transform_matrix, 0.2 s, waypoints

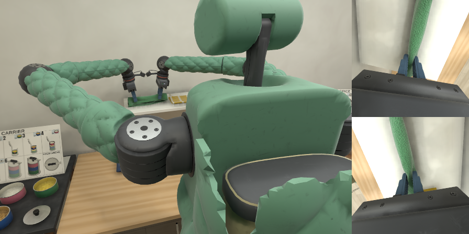R 926 135 424, 9 19 -98, 99 8 11, 13. L 915 284 423, 12 -16 -98, -99 -8 -11, 13. Base. Camera -357 246 850, 90 -15 -41, -17 -98 -2
right matrix: -0.100 0.991 0.093 0.926 0.979 0.082 0.185 0.135 0.176 0.109 -0.978 0.424; gripper: 0.013
left matrix: 0.059 -0.991 0.119 0.915 -0.984 -0.078 -0.158 0.284 0.166 -0.108 -0.980 0.423; gripper: 0.013
base: 0.000 0.000 0.000

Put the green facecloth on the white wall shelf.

right matrix: -0.104 0.987 0.124 0.932 0.980 0.080 0.183 0.136 0.171 0.140 -0.975 0.424; gripper: 0.012
left matrix: 0.053 -0.987 0.150 0.921 -0.984 -0.078 -0.160 0.285 0.170 -0.139 -0.976 0.423; gripper: 0.011
